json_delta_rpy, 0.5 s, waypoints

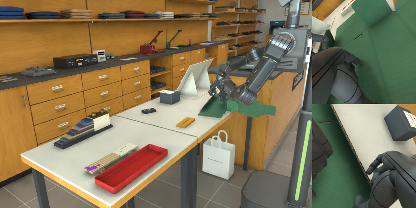R 503 -61 853, -16 -12 -98, 80 57 -20, 28, tips 13 11 91, 13 67 91, 5 37 62, -8 34 56, -18 33 50. L 412 -2 810, 0 2 -100, -41 91 2, 59, tips 13 8 103, 13 -91 103, 5 -37 62, -8 -34 56, -18 -33 50. Base. Camera -145 1663 1372, 54 -78 -31, -83 -56 -3

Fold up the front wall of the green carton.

{"right": {"position": {"x": -7.2, "y": -2.2, "z": -7.2}, "rotation": {"roll": -0.1, "pitch": 0.2, "yaw": 0.0}, "grip": 0.34, "thumb": {"thumb_x": 0.0, "thumb_y": 0.1, "thumb_z": 0.0}, "index": {"index_x": 0.1, "index_y": -1.2, "index_z": -0.2}, "ring": {"ring_x": 0.0, "ring_y": 0.1, "ring_z": 0.7}, "little": {"little_x": 0.1, "little_y": 0.0, "little_z": 0.7}}, "left": {"position": {"x": -0.2, "y": 1.5, "z": -13.7}, "rotation": {"roll": 0.4, "pitch": 0.3, "yaw": 0.0}, "thumb": {"thumb_x": 1.9, "thumb_y": -1.2, "thumb_z": 0.5}, "index": {"index_x": 0.0, "index_y": -5.6, "index_z": -3.2}, "middle": {"middle_x": 0.0, "middle_y": 0.8, "middle_z": 0.1}, "ring": {"ring_x": 0.0, "ring_y": 0.0, "ring_z": -0.1}, "little": {"little_x": 0.2, "little_y": -0.1, "little_z": 0.0}}}
